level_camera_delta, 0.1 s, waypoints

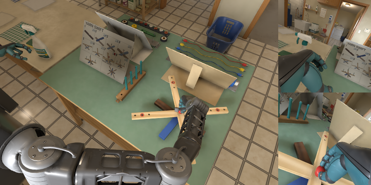R 239 845 478, -3 100 -1, 10 1 100, 14, tips 16 32 124, 24 61 126, 6 60 125, -10 40 66. L -675 721 783, 77 63 1, 1 0 -100, 50, tips 15 -14 124, 24 -80 126, 7 -80 125, -10 -40 66. Base. Camera 1751, 0 82 57, 100 0 0

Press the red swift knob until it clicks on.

R496515497499499501499t499498500i500503499m501504501r500500500 L499499500500499500500t500500500i500500500m499500500r500500500 B500500500
